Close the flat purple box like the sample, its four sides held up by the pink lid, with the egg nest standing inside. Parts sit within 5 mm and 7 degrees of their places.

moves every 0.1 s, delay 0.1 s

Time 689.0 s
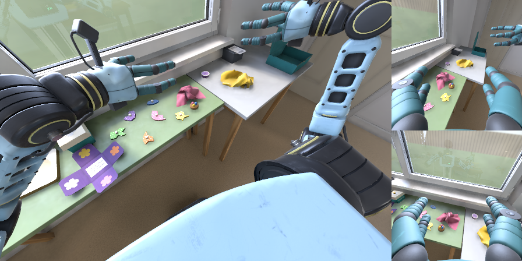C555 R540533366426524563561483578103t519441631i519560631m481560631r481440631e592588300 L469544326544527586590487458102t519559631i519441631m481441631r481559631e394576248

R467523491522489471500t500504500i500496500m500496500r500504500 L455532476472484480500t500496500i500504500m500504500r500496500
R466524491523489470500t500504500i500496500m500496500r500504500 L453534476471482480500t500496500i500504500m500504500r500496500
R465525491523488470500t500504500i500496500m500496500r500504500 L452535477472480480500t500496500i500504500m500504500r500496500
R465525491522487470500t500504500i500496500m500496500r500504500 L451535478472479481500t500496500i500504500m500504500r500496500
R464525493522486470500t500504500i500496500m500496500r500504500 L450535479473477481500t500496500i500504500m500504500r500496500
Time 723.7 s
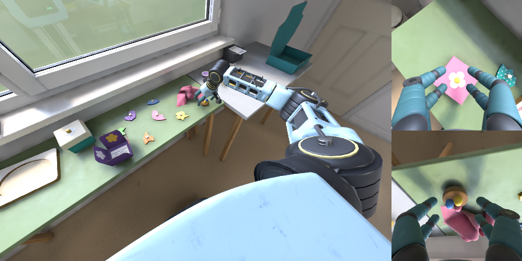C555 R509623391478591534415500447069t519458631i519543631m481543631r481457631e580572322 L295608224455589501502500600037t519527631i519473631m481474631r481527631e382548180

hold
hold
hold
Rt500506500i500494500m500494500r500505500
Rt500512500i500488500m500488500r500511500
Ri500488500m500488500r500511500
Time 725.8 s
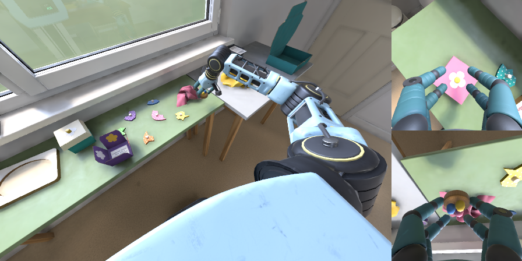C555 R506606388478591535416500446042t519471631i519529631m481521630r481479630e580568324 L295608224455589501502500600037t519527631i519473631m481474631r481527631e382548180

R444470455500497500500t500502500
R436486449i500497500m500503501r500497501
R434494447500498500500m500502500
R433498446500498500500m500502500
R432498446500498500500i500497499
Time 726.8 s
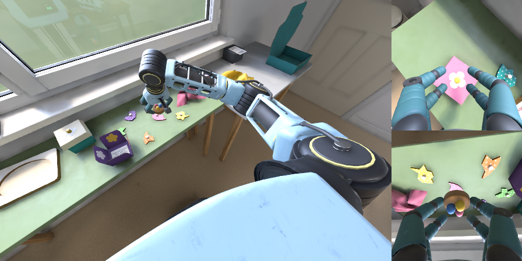C555 R455596349476591533419500441043t519470632i519530631m481527631r481473631e543571331 L295609224455589501502500600037t519527631i519473631m481474631r481527631e382547180

R433500445
R433500446500498501500
R434501447500498501500
R438505450
R445510454500497501500e449490467
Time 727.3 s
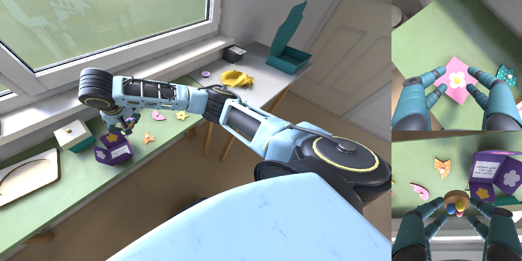C555 R428597328476592532420501439043t519470632i519530631m481527631r481473631e516569323 L295609224455589501502500600037t519527631i519473631m481474631r481527631e383547180

R457515464
R470516475
R484513486
R493507494
hold
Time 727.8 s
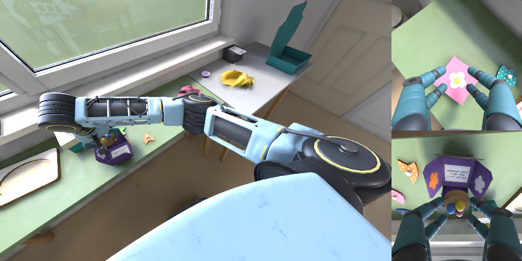C555 R413602316475591532422501438043t519470632i519530631m481527631r481473631e501567313 L295609224455589501502500600037t519527631i519473631m481474631r481527631e383547180

hold
hold
R502510500
R503520500
R503530501
R503534501
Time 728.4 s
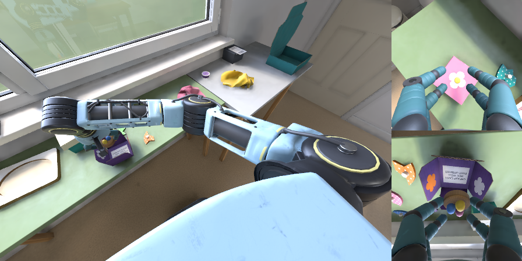C555 R413605316475591532422500438043t519470632i519530631m481527631r481473631e501568312 L295609224455589501502500600037t519527631i519473631m481474631r481527631e383547180

R502537500
R502536500
R502530499
R502523500
R502517500
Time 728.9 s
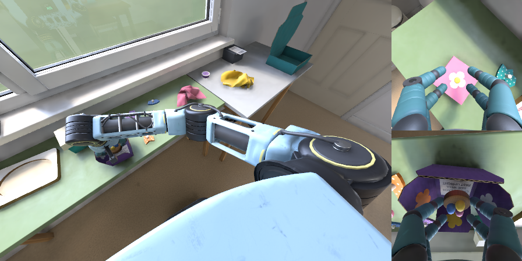C555 R413619316475591532422500438043t519470632i519530631m481527631r481473631e503574311 L295609224455589501502500600037t519527631i519473631m481474631r481527631e383547180

R502513500
R502509499
hold
hold
hold
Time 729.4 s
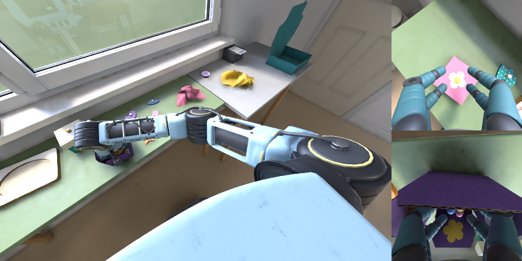C555 R413624316475591532422500438043t519470632i519530631m481527631r481473631e503577310 L295609224455589501502500600037t519527631i519473631m481474631r481527631e383547180

Rt500501500i500498500
Ri500499500
Rt500499500i500501500m500501500r500499500
Rt500497500i500503500m500504500r500496500
Rt500494500i500505500m500506500r500494500
R501499500t500493500i500508500m500508500r500491500
Rt500495499i500504500m500507500
Rt500498499
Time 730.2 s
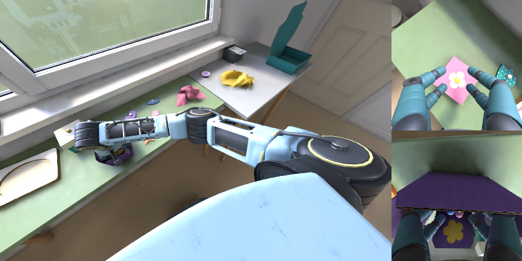C555 R413625316475591532422500438053t519465632i519534631m481532631r481468631e503577310 L295609224455589501502500600037t519527631i519473631m481474631r481527631e383547180

hold
hold
R501492500
R501484500
R502476499
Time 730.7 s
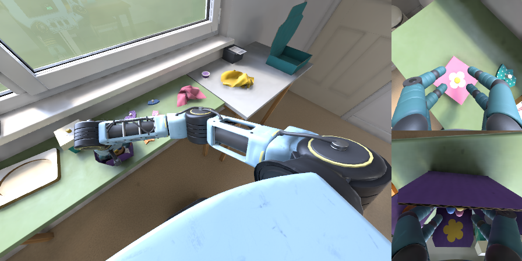C555 R413623316475591532422500438057t519463631i519537631m481536631r481464631e503577310 L295609224455589501502500600037t519527631i519473631m481474631r481527631e383547180

R502470499
R503462498
R505455497500499500500
R517457494500493501500
R532464490500486502500
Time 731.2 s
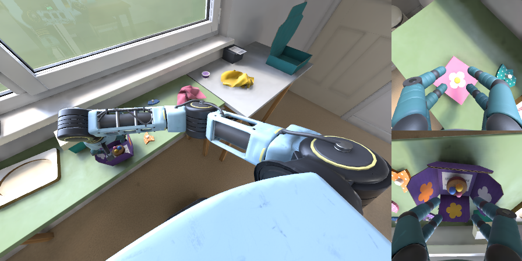C555 R414610316474591532422500437057t519463631i519537631m481536631r481464631e503572312 L295609224455589501502500600037t519527631i519473631m481474631r481527631e383547180

R552477486501477503500e549507534
R566489483502471504500e565513536
R572501481503467505500
R570509480503467505500
R558518482503469505500
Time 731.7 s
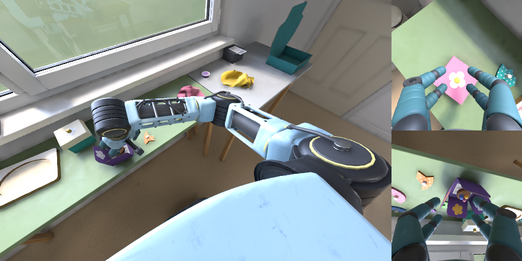C555 R434603310459588523448498415057t519463631i519537631m481536631r481464631e522575324 L295608224455589501502500600037t519527631i519473631m481474631r481527631e383547180

R545524486503474504500
R530526490503480504500
R520523494502485503500
hold
R506508498
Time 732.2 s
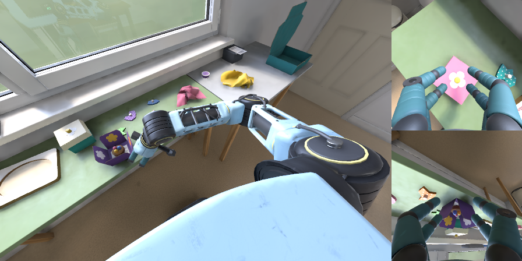C555 R449611305449585512476500403057t519463631i519537631m481536631r481464631e545580328 L295608224455589501502500600037t519527631i519473631m481474631r481527631e382548181

hold
hold
hold
hold
R501498500498504500500
R500496500496508501500
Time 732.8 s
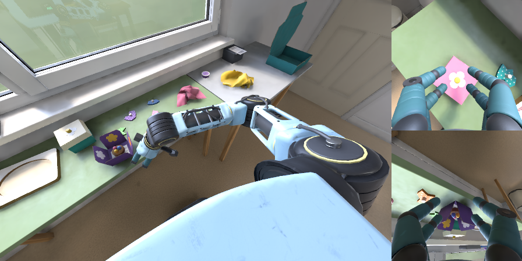C555 R449613305448585511478500402057t519463631i519537631m481536631r481464631e547580327 L295608224455589501502500600037t519527631i519473631m481474631r481527631e382547181

R498493500493515502500
R497491500490521502500
R496489500487527503500
R495487500485531503500
R495485501484534503500
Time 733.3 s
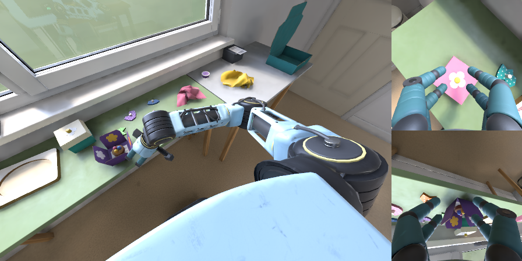C555 R448610305449585514455487412057t519463631i519537631m481536631r481464631e545582326 L295608224455589501502500600037t519527631i519473631m481474631r481527631e382547181

R494485501483535504500
R494485500483536504500
R494485500483536504500
R494485500483536504500
R494486501483536504500
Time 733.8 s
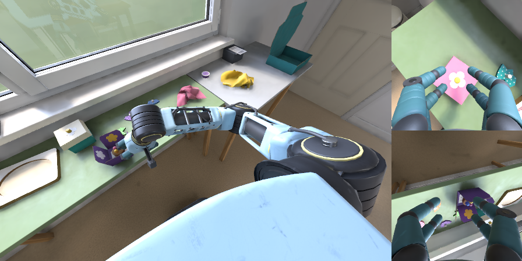C555 R445604306453587517421467448057t519463631i519537631m481536631r481464631e538586323 L295608224455589501502500600037t519527631i519473631m481474631r481527631e383547181

R492489501483536504500
R490492501484536505500
R488495501485536505500
R486497501486536506500
R486498501486537506500
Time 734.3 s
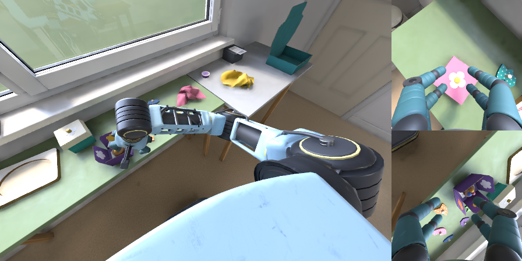C555 R441600306457588520410456500057t519463631i519537631m481536631r481464631e529589319 L295608224455589501502500600037t519527631i519473631m481474631r481527631e383547181

R485499501486537506500
R485499502486537506500
R485499502486537507500
R486500501486537507500
R486500501487537507500
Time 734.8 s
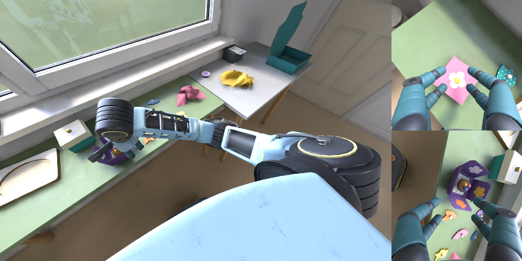C555 R435600307461589523428455552057t519463631i519537631m481536631r481464631e520592312 L295609224455589501502500600037t519527631i519473631m481474631r481527631e383547181

R486500501487537508500
R485499502488537508500
R485499502489537508500
R485499502489537508500e483495488
R486500501489537509500e486489498
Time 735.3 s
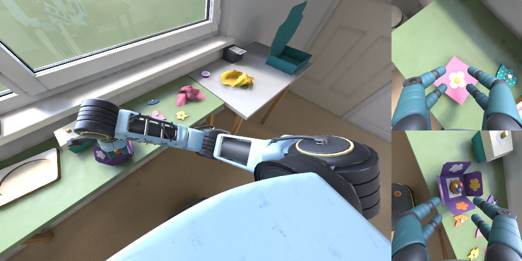C555 R429600308465590526469462587057t519463631i519537631m481536631r481464631e512594304 L295608224455589501502500600037t519527631i519473631m481474631r481527631e383547181

R486499502489537509500e488483507
R486500502489537509500e489480510
R486501502489537509500e489478511
R488504501489538509500e491479511
R490507501489538510500e492483507
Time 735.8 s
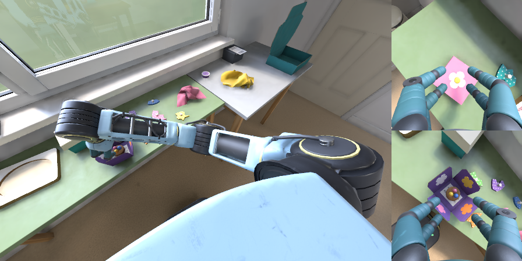C555 R423601309469590530520476595057t519463631i519537631m481536631r481464631e507588305 L295609224455589501502500600037t519527631i519473631m481474631r481527631e383547180

R491509501490537510500e493487504
R493511501491536510500e493494498
R494510501492533509500e493499493
R495509500493528508500e493503490
R496507500494522506500e494503490
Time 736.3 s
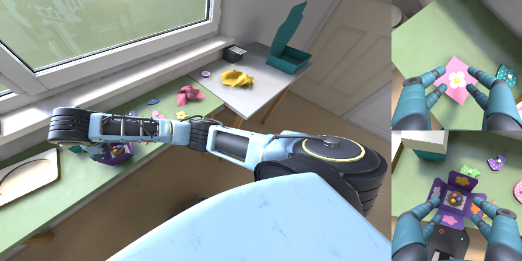C555 R419604310473591532566493575057t519463631i519537631m481536631r481464631e504583306 L295608224455589501502500600037t519527631i519473631m481474631r481527631e383547180

R498505500496516505500
hold
hold
hold
R501500499
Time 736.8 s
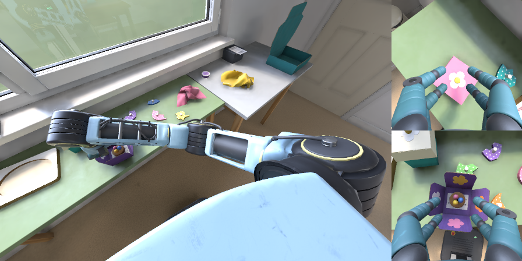C555 R418606310474591533578500563057t519463631i519537631m481536631r481464631e503584303 L295608224455589501502500600037t519527631i519473631m481474631r481527631e383547180

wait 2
R501510500
R501520500
R502530500
R502534500
R502535499
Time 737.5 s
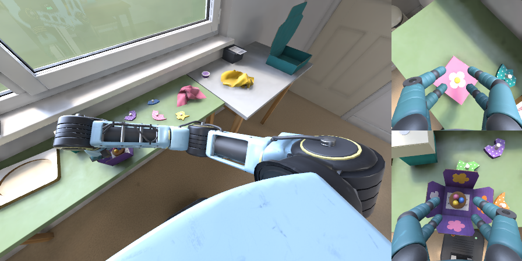C555 R418611310474591533578500563057t519463631i519537631m481536631r481464631e504587303 L295608224455589501502500600037t519527631i519473631m481474631r481527631e383547181

R501534499
R501529499
R501523500
R502518500e502503499
R502515500e502502500
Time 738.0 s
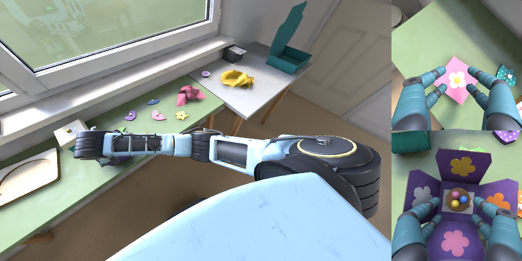C555 R418624310474591533578500563057t519463631i519537631m481536631r481464631e506591301 L295608224455589501502500600037t519527631i519473631m481474631r481527631e383547181

R502511500
R502511500
Rm500500501
hold
Rm500500502
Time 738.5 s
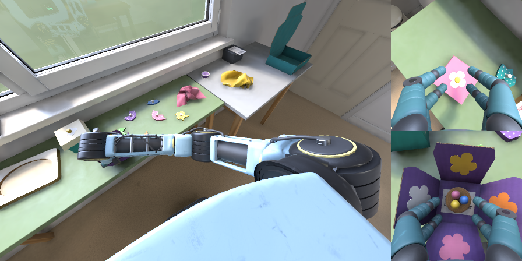C555 R417626310473590533578500563057t519463631i519537631m481537630r481464630e506591301 L295609225455589501502500600037t519527631i519473631m481474631r481527631e382548181

Rr500499502
Rt500505500i500495500m500495501r500505501
hold
Rt500505501i500495500
Rt500505501i500495500
Rt500504500
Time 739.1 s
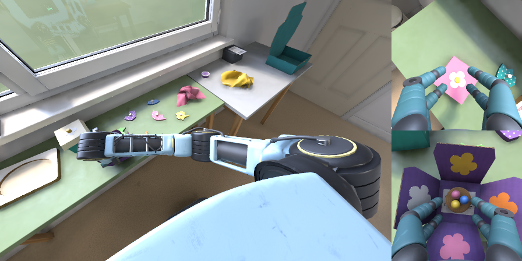C555 R417626310473591533578500563048t519468631i519532631m481537630r481464631e506591301 L295608225455589501502500600037t519527631i519473631m481474631r481527631e382548181

Rt500501500i500499500m500498501r500501501
Rt500505499i500492499m500491500r500509500
Rt500509498i500486497m500484498r500516498
Rt500511497i500482495m500479497r500520497
Rt500509498m500478497r500521497
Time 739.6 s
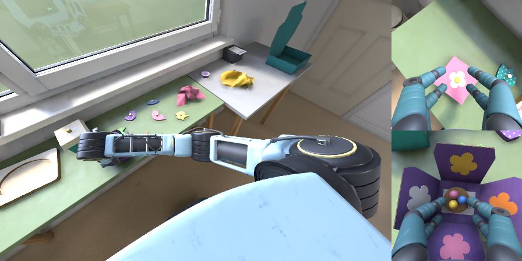C555 R417626310473591533578500563031t519476630i519523630m481536630r481466630e506591301 L295608225455589501502500600037t519527631i519473631m481474631r481527631e382548181

R502510500t500506499i500491498m500484498r500516498
R503507499t500505500i500494499m500491500r500507500
Rt500503500i500497500m500497501r500499501
R503509498t500502500i500498500m500500502r500495502
R503510498t500501500i500499500m500502501r500494502
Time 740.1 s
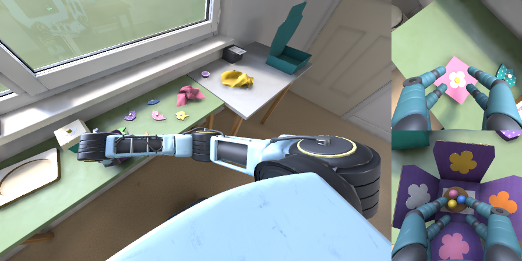C555 R417626310473590533578500563030t519477630i519522630m481525629r481480629e507591301 L295608225455589501502500600037t519527631i519473631m481474631r481527631e382548181

Rt499500500i500500501m500503501r500493502
Ri500501501m500504502r500493502
Rt499499500r500492502
Rt500501501i500499500m500502502r500495502
Rm500503502
Rr500496502
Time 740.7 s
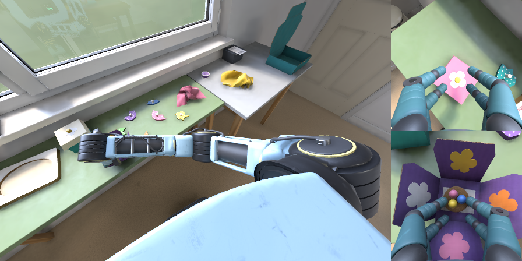C555 R418626309473590533578500563031t519477630i519524631m481525629r481477629e507592301 L295608225455589501502500600037t519527631i519473631m481474631r481527631e382548181

R500500500500500500500
Ri500499500
hold
hold
hold
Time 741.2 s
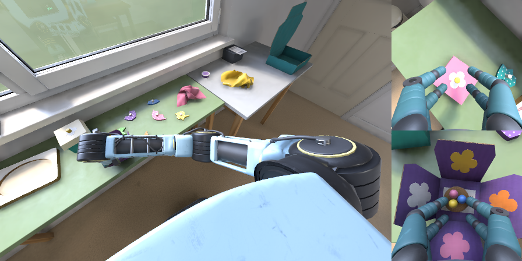C555 R418625309473590533578500563030t519477631i519524631m481526630r481476630e507592301 L295608224455589501502500600037t519527631i519473631m481474631r481527631e382548181

R501499500
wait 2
Rt500501500i500497500m500499500r500499500
Rm500499500r500501500
Rt500499500i500499500m500501500r500499500
Rt500493500i500506500m500505500r500495500
Rt500488500i500512500m500509500r500491500
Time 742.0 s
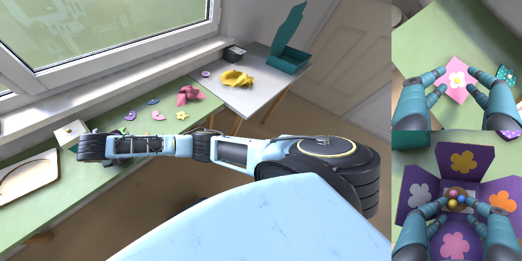C555 R418625309473590533578500563030t519477631i519523631m481527631r481474631e507592301 L295608224455589501502500600037t519527631i519473631m481474631r481527631e383547181

Rt500488500i500512500m500509500r500490500
Ri500509500r500493500
hold
hold
hold
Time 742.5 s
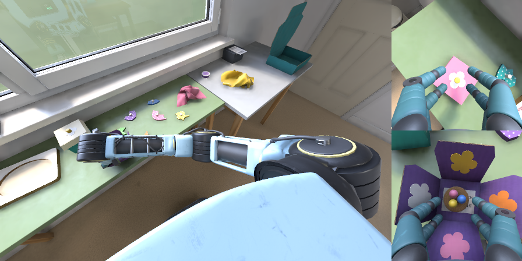C555 R418625309473590533578500563056t519464631i519536631m481536631r481464631e507592301 L295608224455589501502500600037t519527631i519473631m481474631r481527631e383547181

hold
R502498500500501500500
R503494500
R503485500
R503475499
R503463498
R503454498500498499500
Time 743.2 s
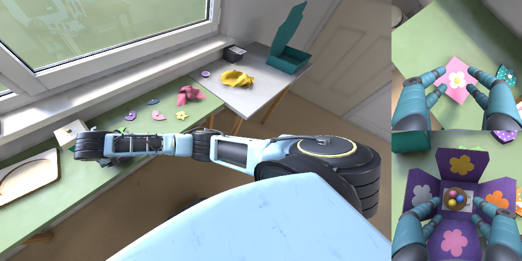C555 R418622309473590533578500562056t519464631i519536631m481536631r481464631e507591301 L295608224455589501502500600037t519527631i519473631m481474631r481527631e383547180

R505453498502492497500
R506459498504484495500e494482512
R508469498507475493500e500484516
R509476499508469492500e505486518
R510481499509466491500e506487517
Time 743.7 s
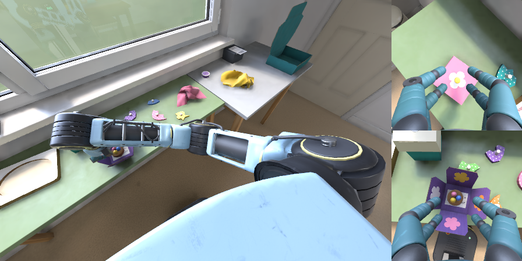C555 R420605308473590533569495573056t519464631i519536631m481536631r481464631e504585305 L295608224455589501502500600037t519527631i519473631m481474631r481527631e383547181

R510482499509465491500e507487517
R510483499509464491500
R510483499509464491500
R511486499510464491500
R513488499511464491500
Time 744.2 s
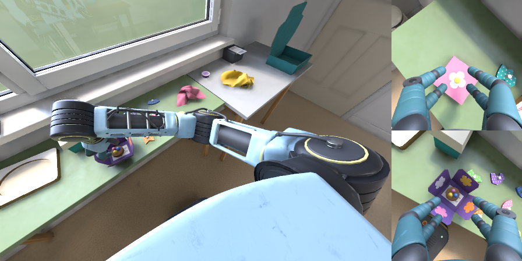C555 R423598308468590530526478594056t519464631i519536631m481536631r481464631e507580312 L295608224455589501502500600037t519527631i519473631m481474631r481527631e383547180

R515492499512464492500
R517495498512464492500
R519498498512465492500
R520499498513465492500e520492517
R520500498513465493500e521491517
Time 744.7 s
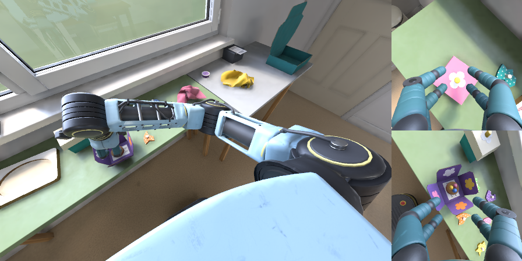C555 R428595307464589528475462589056t519464631i519536631m481536631r481464631e513577318 L295608224455589501502500600037t519527631i519473631m481474631r481527631e383547180

R520499498513464493500
R520500498513464493500
R520500498513465493500
R520500498513465493500
R520500498512465492500
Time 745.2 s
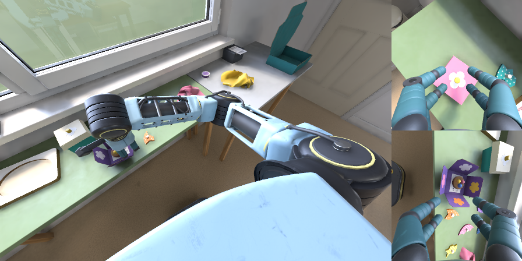C555 R436595307459588526434452558056t519464631i519536631m481536631r481464631e522574325 L295608224455589501502500600037t519527631i519473631m481474631r481527631e383547180

R520499499513465492500
R520500499513465493500
R519501498513464493500
R517504498514464493500
R513507498515465494500
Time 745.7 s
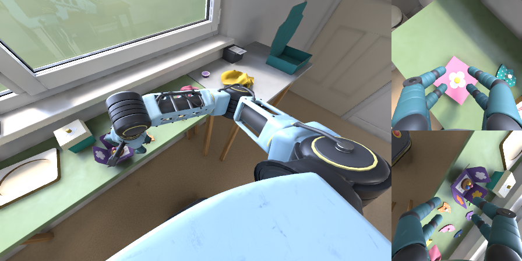C555 R443595306457588521412454511056t519464631i519536631m481536631r481464631e531571329 L295608224455589501502500600037t519527631i519473631m481474631r481527631e383547180

R510511499515465495500
R508515499516466495500
R506516500516466496500
R506517499516466496500
R506518500516465496500e515493504
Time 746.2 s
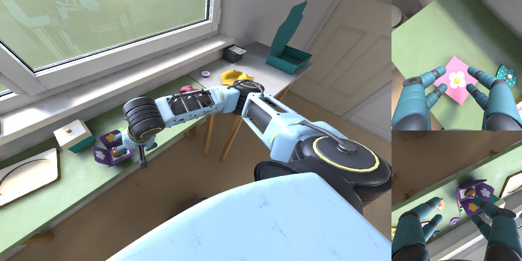C555 R447600305454587518416464459056t519464631i519536631m481536631r481464631e538569331 L295608224455589501502500600037t519527631i519473631m481474631r481527631e383547180

R506518499517465497500
R505518500517465497500
R505517500516466497500
R505516500516467496500
R505515500514471497500
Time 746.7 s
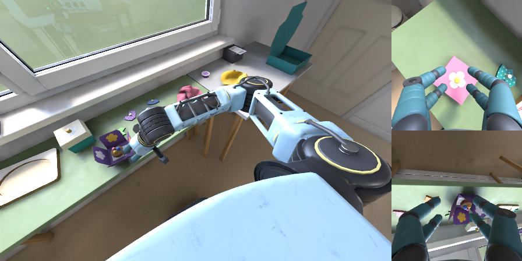C555 R448607305450585515445482419056t519464631i519536631m481536631r481464631e544567332 L295608224455589501502500600037t519527631i519473631m481474631r481527631e382547180

R504513499512475497500
R504510499509480498500
R503506500507486499500
R502504500
R502501499502496500500
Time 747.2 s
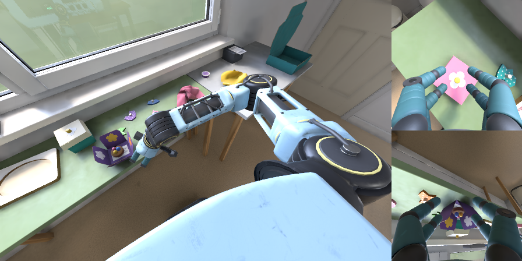C555 R449612305448585512475498403056t519464631i519536631m481536631r481464631e547565333 L295608224455589501502500600037t519527631i519473631m481474631r481527631e383547180

R501500499
hold
hold
R498490500500503499500
R494480502499508498500
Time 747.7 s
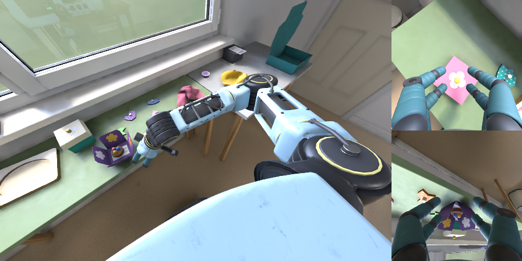C555 R450612305448585511478500402056t519464631i519536631m481536631r481464631e547565333 L295608224455589501502500600037t519527631i519473631m481474631r481527631e382547180

R485468504498513497500
R476463506497518496500
R462462509497523495500
R449468511497527495500
R439479513497529495500
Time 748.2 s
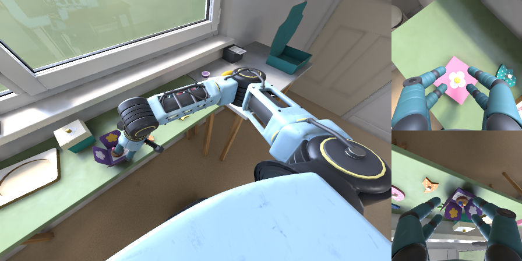C555 R440600308456588519458498409056t519464631i519536631m481536631r481464631e535560333 L295608224455589501502500600037t519527631i519473631m481474631r481527631e382547180

R435490514498528496500
R439502514499526497500
R447510512500523498500
R461514509501518499500
R474515507501514500500
